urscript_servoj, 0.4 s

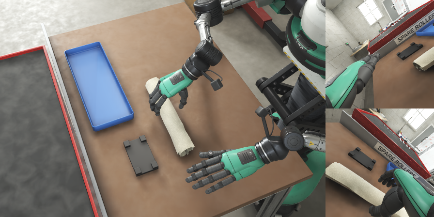R joints 84 16 -66 90 31 -88 61, 623 24 54, 12 0 -99, 99 1 12, 68, tips 15 5 124, 21 88 125, 4 88 125, -13 89 122, -28 90 109. L joints 94 82 -82 119 47 -42 54, 592 297 72, 36 -9 -93, -93 3 -37, 29, tips 56 -104 74, 27 -143 97, 4 -153 102, -18 -144 98, -40 -123 85. Torso joints 167. Base. Camera 894 660 948, -22 -57 -79, -93 36 0
servoj([1.4662, 0.2743, -1.1509, 1.5762, 0.5478, -1.5346, 1.0709]) # right
rq_move(75) # right
set_thumb([0.015, 0.005, 0.124]) # right
set_index([0.021, 0.088, 0.125]) # right
set_middle([0.004, 0.088, 0.125]) # right
set_ring([-0.013, 0.089, 0.122]) # right
set_little([-0.028, 0.090, 0.109]) # right
servoj([1.6380, 1.4238, -1.4388, 2.0710, 0.8290, -0.7415, 0.9499]) # left
rq_move(177) # left
set_thumb([0.056, -0.104, 0.074]) # left
set_index([0.027, -0.143, 0.097]) # left
set_middle([0.004, -0.153, 0.102]) # left
set_ring([-0.018, -0.144, 0.098]) # left
set_little([-0.040, -0.123, 0.085]) # left
set_torso([0.167])
set_base([0.000, 0.000, 0.0000])

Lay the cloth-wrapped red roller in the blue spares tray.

servoj([1.4194, 0.2767, -1.1752, 1.5676, 0.5036, -1.4968, 1.0947]) # right
rq_move(122) # right
set_thumb([0.015, 0.016, 0.124]) # right
set_index([0.021, 0.082, 0.125]) # right
set_middle([0.004, 0.083, 0.125]) # right
set_ring([-0.013, 0.084, 0.122]) # right
set_little([-0.028, 0.086, 0.109]) # right
rq_move(176) # left
set_thumb([0.055, -0.104, 0.074]) # left
set_middle([0.004, -0.154, 0.102]) # left
